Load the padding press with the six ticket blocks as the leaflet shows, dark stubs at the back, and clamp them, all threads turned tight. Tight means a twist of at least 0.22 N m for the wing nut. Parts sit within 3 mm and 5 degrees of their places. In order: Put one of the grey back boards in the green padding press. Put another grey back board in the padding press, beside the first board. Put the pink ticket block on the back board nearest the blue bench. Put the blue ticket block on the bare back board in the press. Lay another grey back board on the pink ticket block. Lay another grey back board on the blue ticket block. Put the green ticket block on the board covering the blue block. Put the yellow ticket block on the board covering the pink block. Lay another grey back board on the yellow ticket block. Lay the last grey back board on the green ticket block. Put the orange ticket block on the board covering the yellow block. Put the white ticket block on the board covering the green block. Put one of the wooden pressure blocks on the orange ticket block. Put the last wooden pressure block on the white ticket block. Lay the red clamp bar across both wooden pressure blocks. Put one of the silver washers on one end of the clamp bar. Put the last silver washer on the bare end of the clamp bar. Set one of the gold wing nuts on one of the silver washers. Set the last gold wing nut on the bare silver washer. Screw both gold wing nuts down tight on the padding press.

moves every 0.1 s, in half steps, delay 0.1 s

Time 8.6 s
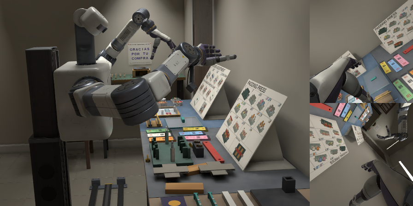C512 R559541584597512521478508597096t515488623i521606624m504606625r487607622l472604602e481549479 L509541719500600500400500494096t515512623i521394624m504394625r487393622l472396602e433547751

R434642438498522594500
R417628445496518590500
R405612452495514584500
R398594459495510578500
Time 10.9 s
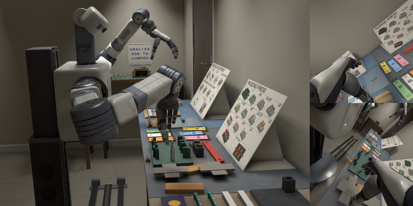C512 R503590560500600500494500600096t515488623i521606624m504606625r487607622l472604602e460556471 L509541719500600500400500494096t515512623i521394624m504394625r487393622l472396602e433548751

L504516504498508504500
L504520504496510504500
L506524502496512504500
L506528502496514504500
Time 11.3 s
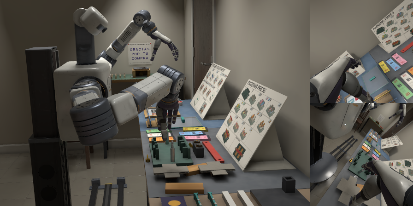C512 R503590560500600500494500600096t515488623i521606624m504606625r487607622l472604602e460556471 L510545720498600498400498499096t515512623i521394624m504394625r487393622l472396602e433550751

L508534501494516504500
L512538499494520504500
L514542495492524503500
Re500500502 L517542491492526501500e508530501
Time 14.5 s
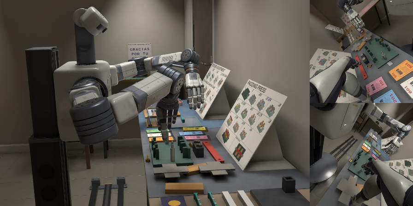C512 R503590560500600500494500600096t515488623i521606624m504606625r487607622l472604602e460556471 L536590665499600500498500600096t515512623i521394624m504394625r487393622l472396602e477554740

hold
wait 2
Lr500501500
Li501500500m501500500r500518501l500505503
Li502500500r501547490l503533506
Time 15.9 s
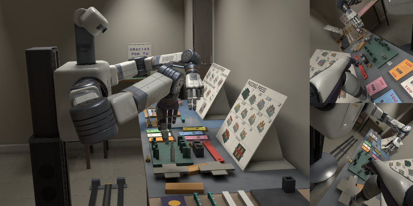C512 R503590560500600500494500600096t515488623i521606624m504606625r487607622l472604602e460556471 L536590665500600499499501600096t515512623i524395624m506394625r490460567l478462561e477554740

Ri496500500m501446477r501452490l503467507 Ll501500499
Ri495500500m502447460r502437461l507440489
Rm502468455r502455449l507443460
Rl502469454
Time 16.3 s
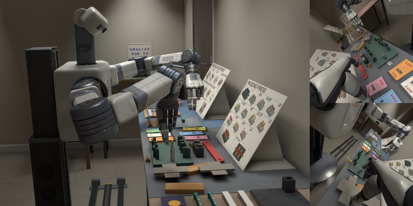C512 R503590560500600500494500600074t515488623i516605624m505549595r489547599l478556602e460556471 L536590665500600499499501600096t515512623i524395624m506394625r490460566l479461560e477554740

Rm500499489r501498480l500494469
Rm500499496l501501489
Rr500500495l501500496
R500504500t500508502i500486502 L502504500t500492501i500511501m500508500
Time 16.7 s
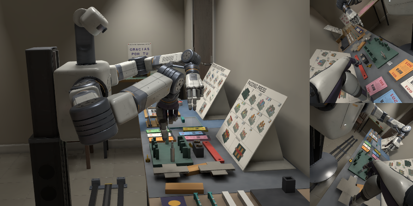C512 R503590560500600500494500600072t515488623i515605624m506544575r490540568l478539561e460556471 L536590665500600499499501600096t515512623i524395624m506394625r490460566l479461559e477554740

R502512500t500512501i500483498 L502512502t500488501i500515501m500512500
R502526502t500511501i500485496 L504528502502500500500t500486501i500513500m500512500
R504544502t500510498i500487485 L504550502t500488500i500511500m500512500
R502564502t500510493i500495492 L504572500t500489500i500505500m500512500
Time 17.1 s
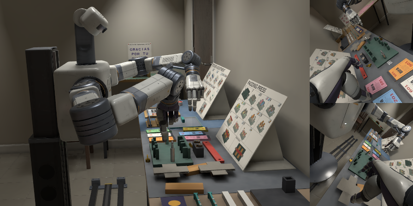C512 R503593560500600500494500600051t515499624i515587621m506543574r490540566l479539560e460556471 L537593665500600500499500600076t515499624i524410625m506406625r490460566l479461559e478556740

R502582500t500512486i500496492 L502592500t500494500i500506500m500505500e498526504
R500590500t500513492i500497500e496512500 L500600502t500496500i500503500m500505500e498528502
R500584500t499498501i500499498 L500596502t500495500i500503500m500502500e496528502
R500572500t500499499i500500498 L500582500t500499500i500501500m500501500e498528500
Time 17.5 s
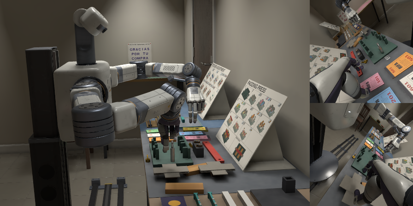C512 R503608560500600500494500600032t515514614i515580613m506543574r490540566l479539560e460559471 L537610665500600500499500600060t515491624i524416625m506415625r490460566l479461559e477561740

R500552500t500502498i500497500e506506500 L500560500m500501500
R500536500t501516495i502488498m500500497r500500497l500501498e504508502 L500540500t500501500
R500520500t500501495i500501499m500501500r501500500l500501500e502508502 L500522500
R500508500500500500500t500502499i501498498m500500499r500500499l500500499e502502502 L500510500
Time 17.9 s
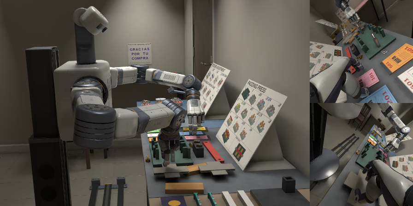C512 R503618560500600500494500600024t516520613i516573611m506543573r490540565l479539559e460560471 L537621665500600500499500600058t515490624i524417625m506416625r490460566l479461559e478565740

Rt499493497i499505498m500500501r500500501e502500502
Ri499504500m500500501l500500501
Rr500500501
hold
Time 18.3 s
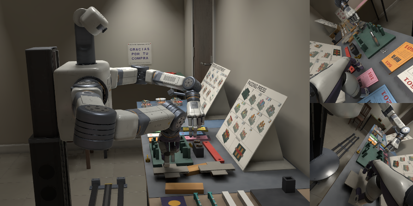C512 R503619560500600500494500600032t515514610i515579610m506544574r490540565l478539559e461560471 L537622665500600500499500600058t515490624i524417625m506416625r490460566l479461559e478565740

R500502500
R500508500
R500520502498498500500
R502526502
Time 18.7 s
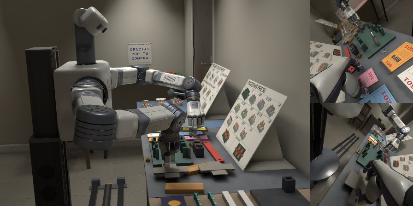C512 R503619560500600500494500600034t515514609i515580610m506544574r490540566l478539560e461560471 L537622665500600500499500600058t515490624i524417625m506416625r490460566l479461559e478565740

R502528502
R502522500
R500514500
R498508500
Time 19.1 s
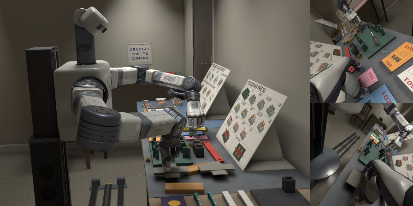C512 R504624561500600499493501600034t515514609i515580610m506544574r490540566l478539560e463561472 L537622665500600500499500600058t515490624i524417625m506416625r490460566l479461559e478565740

hold
hold
hold
R500502500t501505497i501495497
R502506500
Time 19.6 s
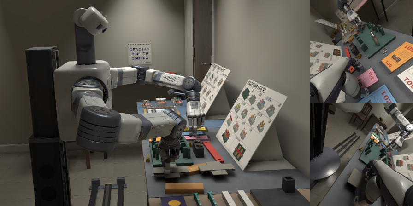C512 R503625561500600499493501600033t515514609i515580610m506544574r490540566l478539560e462561472 L537622665500600500499500600058t515490624i524417625m506416625r490460566l479461559e478565740

hold
R500504500t501505499i501495499
Rt500502500i500497500l501500499
R500502500t500504499i500495499m500500497r500500497l501500497
R500496500
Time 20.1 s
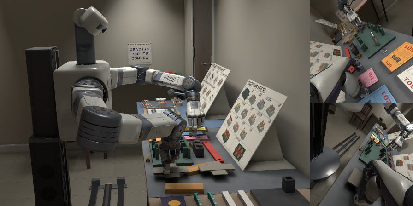C512 R504625561500600499493501600028t516517607i516576608m506544574r490540566l479539560e463561472 L537622665500600500499500600058t515490624i524417625m506416625r490460566l479461559e478565740

R500486500m500500497r500500497
R500472502m500500497r500500497l500500498
R500456506t500503500i500498500m500500497r500500497l500500498
R500440524i500498500m500500497r500500497l500500498
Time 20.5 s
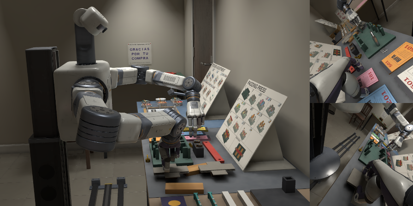C512 R504622561500600499493501600022t516521606i517572607m506544570r490540562l479539556e462560472 L537622665500600500499500600058t515490624i524417625m506416625r490460566l479461559e478565740

R501428544i501496501m500500505r500500505l500500504
R502432570t501503500i500496501
R500454562t501503500i500496501
R500480536t501503500i500495500m500500502
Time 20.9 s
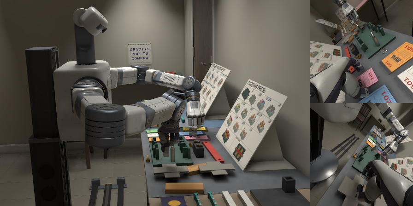C512 R504610570500600499493501600017t517524606i517568608m506544573r490540566l479539559e472558475 L537622665500600500499500600058t515490624i524417625m506416625r490460566l479461559e478565740

Rt501503500i501495500
Ri501495500
Rt500503500i500495500
Rt499498500i500495500
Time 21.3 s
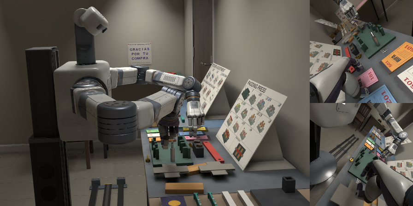C512 R504608572500600499493501600010t518528606i518562608m506543574r490540566l479539560e473558475 L537622665500600500499500600058t515490624i524417625m506416625r490460566l479461559e478565740

Ri500495500
Ri501495500
Rt500498500i501495500
Ri500495500
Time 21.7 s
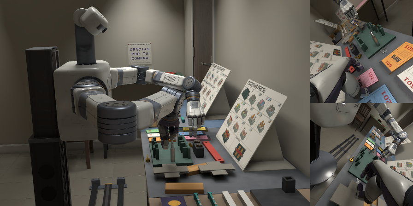C512 R504608572500600499493501600009t517526606i519557608m506543574r490540566l479539560e473558475 L537622665500600500499500600058t515490624i524417625m506416625r490460566l479461559e478565740

Ri500495499
Rt500503500i500498499m500500499r500500499l500500499
Rt500505500i500498499m500501500r499500500l500499500
Rm500500501r499500500
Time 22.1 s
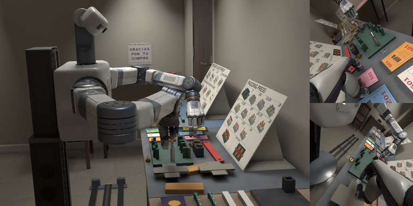C512 R504608572500600499493501600006t517527606i519552607m506543574r490540566l478539559e473558475 L537622665500600500499500600058t515490624i524417625m506416625r490460566l479461559e478565740

Rt501505500m500500501r500500501
Rt500505500i500499500l501500500
Rt500505500
R500500498t500498500i499511500
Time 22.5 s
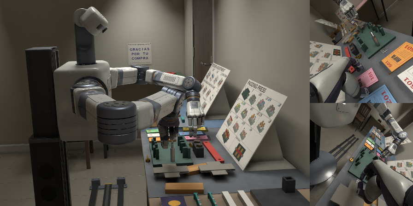C512 R504608572500600499493501600000t517533606i519552607m506543574r490540567l479539560e473558475 L537622665500600500499500600058t515490624i524417625m506416625r490460566l479461559e478565740

R501500490t499486501i497523500
R499500478t498481504i496527503
R499508460t498485503
R499518446t499491502
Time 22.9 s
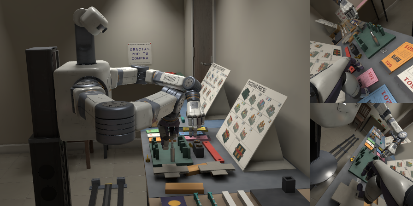C512 R504608570500600499493501600025t516519609i516576609m506544575r490540567l479539560e469558474 L537622665500600500499500600058t515490624i524417625m506416625r490460566l479461559e478565740

R499538450
R500552464500502500500t500498500
R499552482
R501538492
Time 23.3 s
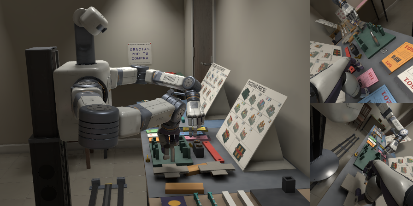C512 R504616561500600500494500600033t516514610i515580610m506544575r490540567l479539560e462560472 L537622665500600500499500600058t515490624i524417625m506416625r490460566l479461559e478565740

R500522498
R500512500
hold
hold
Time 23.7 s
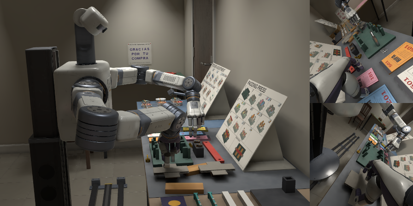C512 R504620561500600499494501600034t516513610i515580610m506544575r490540567l479539560e462561472 L537622665500600500499500600058t515490624i524417625m506416625r490460566l479461559e478565740

hold
R500510500502500500500
R500518500
R500524500
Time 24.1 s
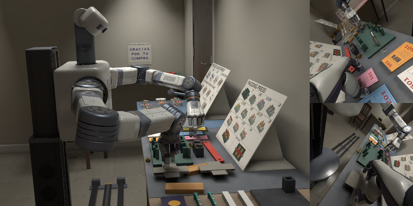C512 R503622561500600500494500600034t516513610i515580610m506544575r490540567l479539560e462561472 L537622665500600500499500600058t515490624i524417625m506416625r490460566l479461559e478565740

R500522502
R500516502
R500510500
hold
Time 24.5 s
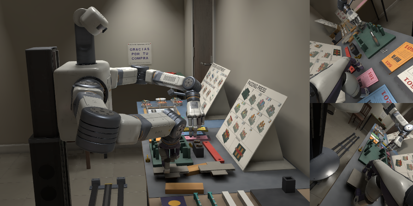C512 R504625561500600500494500600034t515513610i515580610m506544575r490540567l479539560e462561472 L537622665500600500499500600058t515490624i524417625m506416625r490460566l479461559e478565740

R500504500
hold
R500502500
hold
R500504500t501504497i501495497
R500508500
R500508500t501505498
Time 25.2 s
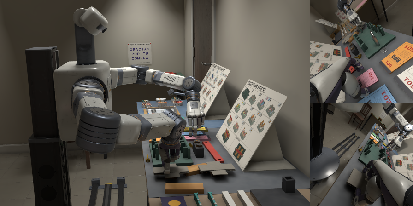C512 R504625561500600500494500600030t516515608i516578609m506544575r490540567l479539560e462562472 L537622665500600500499500600058t515490624i524417625m506416625r490460566l479461559e478565740

Rt501505499i501495500
Rt500502500i500498500m500500499r500500499
Rt500505499i501495499m500500497r500500497l500500498
R500500500
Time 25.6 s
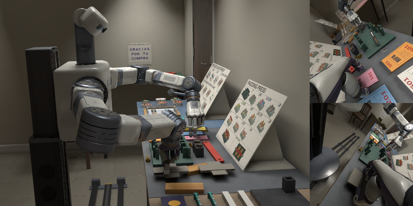C512 R504626561500600500494500600028t516517607i516576608m506544573r490540566l479539559e462562472 L537622665500600500499500600058t515490624i524417625m506416625r490460566l479461559e478565740

R500494500m500500497r500500497l501500497
R500480500m500500497r500500497
R500464502m500500497r500500497l501500497
R499446514
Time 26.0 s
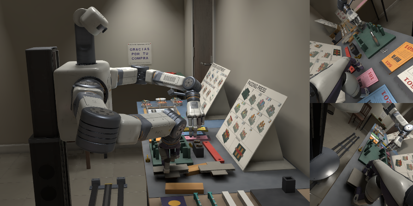C512 R504623561500600500494500600028t517517607i517577608m506544570r490540562l479539556e462561472 L537622665500600500499500600058t515490624i524417625m506416625r490460566l479461559e478565740

R500432532m500500497r500500497l500500498
R502428556
R501434580m500500497r500501498l500501498e584482527 Le500502500
R502448598e609478545
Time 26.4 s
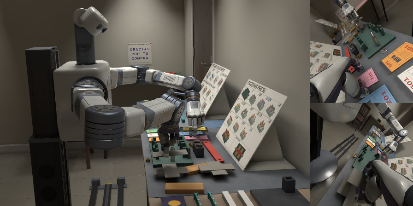C512 R504610570500600500494500600028t517517607i517577608m506544566r490540559l479539554e471559474 L537622665500600500499500600058t515490624i524417625m506416625r490460566l479461559e478565740

R501462608e621476558
R501474612m500501499r499501499l500501499e622478570
R501482614
R501488616
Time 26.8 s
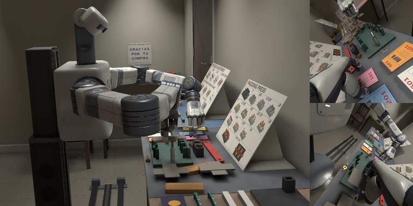C512 R504604591500600500494500600028t517517607i517577608m506544565r490541558l479541552e493555487 L537622665500600500499500600058t515490624i524417625m506416625r490460566l479461559e478565740

R501492616r500502499
R501502614
R503510614
R501526604e569500605
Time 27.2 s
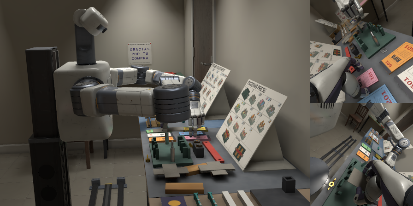C512 R504604613500600500494500600028t517517607i517577608m506545565r490543557l479541552e512553507 L537622665500600500499500600058t515490624i524417625m506416625r490460566l479461559e478565740

R501542586
R500550558
R500546530
R501534510
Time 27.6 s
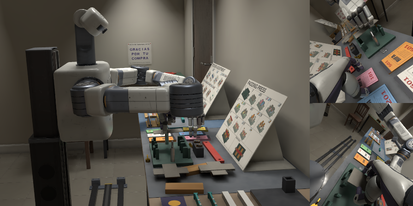C512 R504612626500600500494500600028t517517607i517577608m506545565r490543557l479541552e520556520 L537622665500600500499500600058t515490624i524417625m506416625r490460566l479461559e478566740

R500520500
R500510500
hold
hold
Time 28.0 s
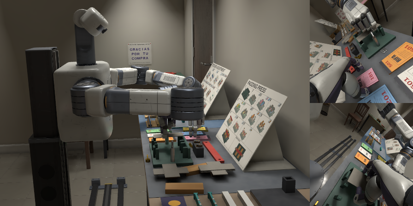C512 R504615626500600500494500600028t517517607i517577608m506545565r490543557l479541552e520558521 L537622665500600500499500600058t515490624i524417625m506416625r490460566l479461559e478566740

hold
R500506498499500510500
R500512500499500520500
R502516500501500518500
R500514500
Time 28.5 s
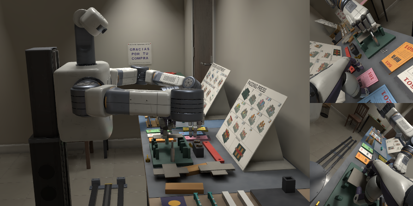C512 R504616626492600500494500600028t517517607i517577608m506545565r490543557l479541552e520560520 L537622665500600500499500600058t515490624i524417625m506416625r490460566l479461559e477566740

R502516500
R502518500
R502524500498500496500
R500528500
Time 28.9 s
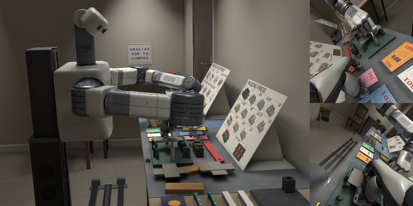C512 R504619626491600501494499600028t517517607i517577608m506545565r490543557l479541552e520562520 L537622665500600500499500600058t515490624i524417625m506416625r490460566l479461559e477566740

R498532500500500494500
R500532500500500494500
R500528500500500494500
R500522500500500496500
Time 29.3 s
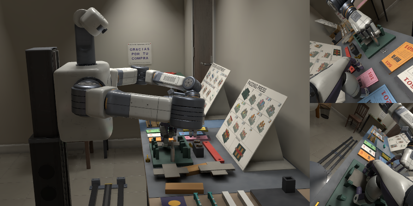C512 R504625626494600500494500600028t517517607i517577608m506545565r490543557l479541552e520565521 L537622665500600500499500600058t515490624i524417625m506416625r490460566l479461559e477566740

R498514500
R498510498
hold
hold
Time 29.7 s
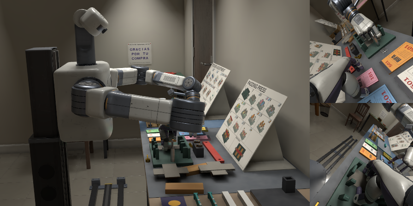C512 R504628626496600500494499600028t517517607i517577608m506545565r490543557l479541552e520567521 L537622665500600500499500600058t515490624i524417625m506416625r490460566l479461559e477566740

hold
Rt500503499i500496499
Rt500501500i500499500
Rt500499500i500501500
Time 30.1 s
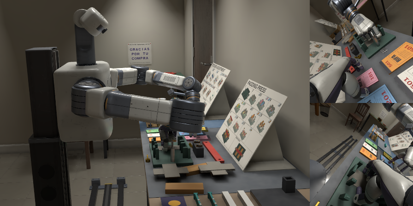C512 R504628626496600500494499600028t517517607i516577608m506545565r490543557l479541552e520567521 L537622665500600500499500600058t515490624i524417625m506416625r490460566l479461559e477566740

Rt500497502i500503502
Rt499496503i499504503
Ri499503502m500499504r500498503l500499502
R502498500t499498501m500499505r500498504
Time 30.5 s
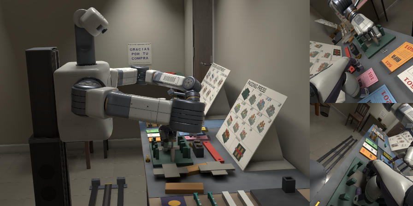C512 R504628626496600500494499600032t516515609i516580610m506545565r490543557l479541552e520567521 L537622665500600500499500600058t515490624i524417625m506416625r490460566l479461559e477566740

R502488500m500499505r500499504e502482502
R502470500t499498500r500500502l500500502e502472502
R498440500m500500502r500500502
R500420496t499500500m500500503r500499503
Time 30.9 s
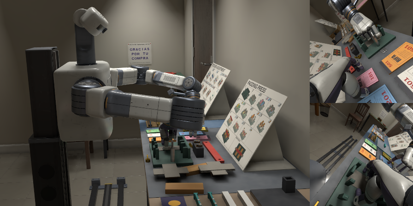C512 R504624626496600500494499600034t515513610i515580611m506543570r490541562l478540555e520562521 L537622665500600500499500600058t515490624i524417625m506416625r490460566l479461559e478565740

R516422475500500498500t500501500m500500503r500499503l500500502
R533438448r500500502
R551466419m500500501r500500502
R560486404500500500500m500500501l501500502
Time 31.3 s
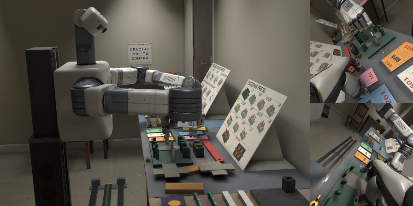C512 R508611620497600500494499600033t515514610i515580611m506543573r490540565l478540557e515556511 L537622665500600500499500600058t515490624i524417625m506416625r490460566l479461559e477565740

R565500398e439506414
R565502398500500498500
R565500398l500499501
R563500398498500498500
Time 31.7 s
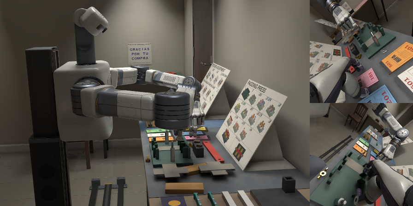C512 R520610601497600501494499600033t515514610i515580611m506543574r490540566l479540559e503558496 L537622665500600500499500600058t515490624i524417625m506416625r490460566l479461559e477565740

R563500398
R565502398
R567506398498500498500e456502463
R562512402e464500472
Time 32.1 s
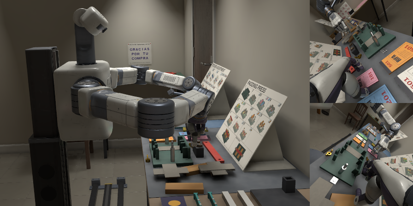C512 R532610581498600500494499600033t515514610i515580611m506543574r490540566l478539559e494560487 L537622665500600500499500600058t515490624i524417625m506416625r490460566l479461559e477565740

R556524411
R547536423
R531542450500498498500
R518540473
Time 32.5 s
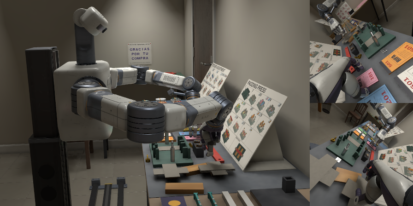C512 R542615565499600500494500600033t515514610i515580611m506543574r490540566l478539559e490562484 L537622665500600500499500600058t515490624i524417625m506416625r490460566l479461559e477565740

R506528492
R500516500
hold
hold
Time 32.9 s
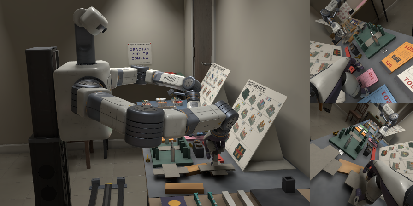C512 R543620563500600500493500600033t515514610i515580611m506543574r490540566l478539559e490564484 L537622665500600500499500600058t515490624i524417625m506416625r490460566l479461559e477565740

hold
R500508502
R500518502
R500524502
R502522500
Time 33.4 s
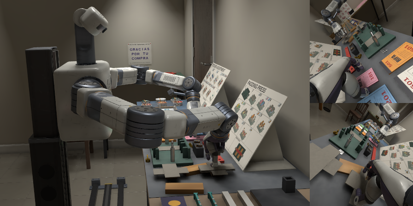C512 R543622564500600500493500600033t515514610i515580611m506543574r490540566l478539559e490564484 L537622665500600500499500600058t515490624i524417625m506416625r490460566l479461559e478565740

R500516500
R500512500
hold
hold
